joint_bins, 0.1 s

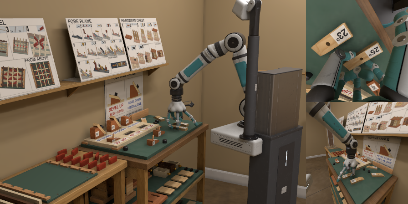R joints -26 11 121 2 50 -81, 439 191 855, -4 1 -100, -26 97 2, 38, tips 0 -18 147, 110 -35 131, 18 25 146, -17 25 147, 20 6 93. Torso joints 541. Base. Camera -1107 1687 1473, 74 -63 -22, -65 -76 0

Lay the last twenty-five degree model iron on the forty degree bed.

128 128 128 128 128 128 37 128 130 128 128 128 128 128 128 128 128 128 128 128 128 128 128 128 128 128
